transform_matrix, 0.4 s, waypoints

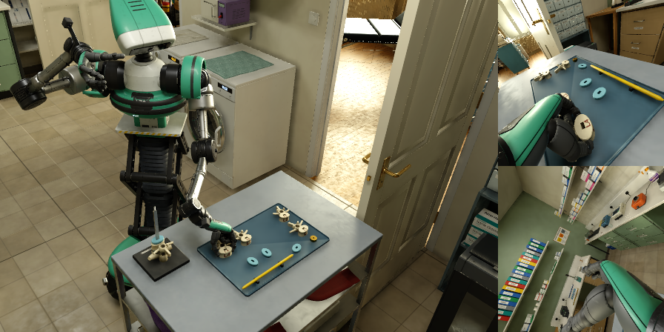R 512 45 701, 27 96 10, 94 -24 -24, 96, tips 15 -12 123, 21 106 124, 4 106 125, -13 107 122, -28 104 102. L 538 389 26, 29 17 -94, 49 -87 0, 27, tips 15 -16 124, 15 -73 125, 6 -44 70, -10 -40 62, -21 -40 56. Base. Camera 1694 485 1190, -83 -2 -56, -5 100 5
right matrix: 0.209 0.940 0.272 0.512 -0.158 -0.242 0.957 0.045 0.965 -0.243 0.098 0.701; gripper: 0.096; thumb: 0.015 -0.012 0.123; index: 0.021 0.106 0.124; middle: 0.004 0.106 0.125; ring: -0.013 0.107 0.122; little: -0.028 0.104 0.102
left matrix: 0.821 0.494 0.287 0.538 0.465 -0.870 0.166 0.389 0.332 -0.003 -0.943 0.026; gripper: 0.027; thumb: 0.015 -0.016 0.124; index: 0.015 -0.073 0.125; middle: 0.006 -0.044 0.070; ring: -0.010 -0.040 0.062; little: -0.021 -0.040 0.056
base: 0.000 0.000 0.000

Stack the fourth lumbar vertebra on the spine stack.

right matrix: 0.211 0.938 0.274 0.511 -0.158 -0.244 0.957 0.045 0.965 -0.245 0.097 0.701
left matrix: 0.886 0.345 0.311 0.542 0.325 -0.939 0.116 0.377 0.332 -0.002 -0.943 0.076; gripper: 0.013; thumb: 0.017 -0.036 0.121; index: 0.018 -0.053 0.121; middle: 0.006 -0.044 0.065; ring: -0.010 -0.041 0.058; little: -0.021 -0.040 0.053
base: 0.000 0.000 -0.001
